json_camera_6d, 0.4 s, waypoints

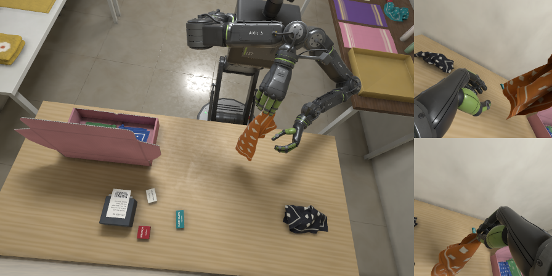R 200 -86 722, -12 64 76, -37 68 -63, 0, tips 15 39 125, 22 50 126, 4 47 126, -13 47 121, -27 49 109. L 304 21 999, -95 28 13, -22 -89 39, 24, tips 15 -28 124, 21 -66 125, 4 -66 126, -13 -67 122, -28 -68 109. Base. Camera 1082, 10 -42 -90
{"right": {"position": [0.200, -0.086, 0.722], "rotation": [0.919, 0.361, -0.156, -0.373, 0.677, -0.635], "gripper": 0.000, "thumb": [0.015, 0.039, 0.125], "index": [0.022, 0.050, 0.126], "middle": [0.004, 0.047, 0.126], "ring": [-0.013, 0.047, 0.121], "little": [-0.027, 0.049, 0.109]}, "left": {"position": [0.304, 0.021, 0.999], "rotation": [-0.224, -0.345, -0.912, -0.216, -0.895, 0.391], "gripper": 0.024, "thumb": [0.015, -0.028, 0.124], "index": [0.021, -0.066, 0.125], "middle": [0.004, -0.066, 0.126], "ring": [-0.013, -0.067, 0.122], "little": [-0.028, -0.068, 0.109]}, "base": [0.000, 0.000, 0.000]}

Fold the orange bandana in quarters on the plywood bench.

{"right": {"position": [0.200, -0.089, 0.719], "rotation": [0.816, 0.499, -0.293, -0.565, 0.579, -0.588], "gripper": 0.000, "thumb": [0.017, 0.056, 0.118], "index": [0.020, 0.040, 0.122], "middle": [0.005, 0.042, 0.123], "ring": [-0.013, 0.048, 0.121], "little": [-0.027, 0.049, 0.109]}, "left": {"position": [0.306, 0.027, 1.010], "rotation": [-0.216, -0.343, -0.914, -0.206, -0.899, 0.386], "gripper": 0.024, "thumb": [0.015, -0.027, 0.125], "index": [0.021, -0.066, 0.126], "middle": [0.004, -0.066, 0.125], "ring": [-0.013, -0.067, 0.122], "little": [-0.028, -0.068, 0.109]}, "base": [0.000, 0.000, 0.000]}
